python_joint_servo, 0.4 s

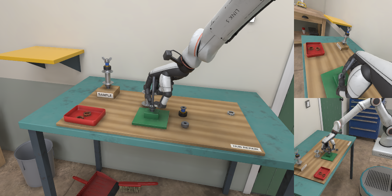R joints -27 27 103 49 29 -64, 583 394 73, -16 20 -97, 76 66 1, 11, tips 25 44 155, 26 87 157, 9 64 89, -15 61 79, -31 60 72. Torso joints 445. Base. Camera -74 291 401, 90 17 -41, 20 -98 4
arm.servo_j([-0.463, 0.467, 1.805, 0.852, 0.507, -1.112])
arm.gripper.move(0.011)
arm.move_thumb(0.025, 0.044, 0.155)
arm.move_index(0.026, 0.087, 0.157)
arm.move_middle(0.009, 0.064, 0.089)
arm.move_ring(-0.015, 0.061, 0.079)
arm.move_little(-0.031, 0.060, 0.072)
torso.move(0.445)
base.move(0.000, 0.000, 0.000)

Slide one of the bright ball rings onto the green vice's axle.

arm.servo_j([-0.464, 0.459, 1.804, 0.837, 0.512, -1.097])
arm.gripper.move(0.014)
arm.move_thumb(0.025, 0.041, 0.155)
arm.move_index(0.026, 0.090, 0.157)
arm.move_middle(0.009, 0.063, 0.089)
arm.move_little(-0.030, 0.059, 0.073)
